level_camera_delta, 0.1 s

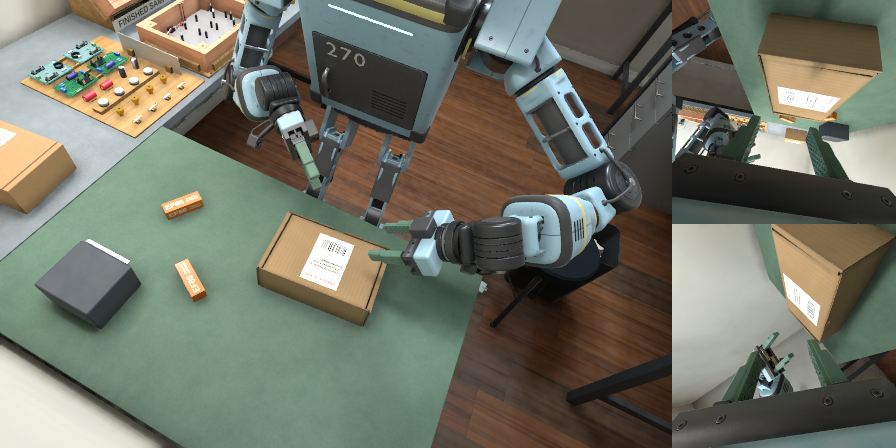R 27 600 527, 44 29 -85, 14 91 38, 59. L 161 610 394, -67 64 37, -48 0 -88, 60. Base. Camera 777, 10 82 57, 99 -12 0

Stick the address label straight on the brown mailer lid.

R500501500500500500500 L532479481504500507503 B500500500
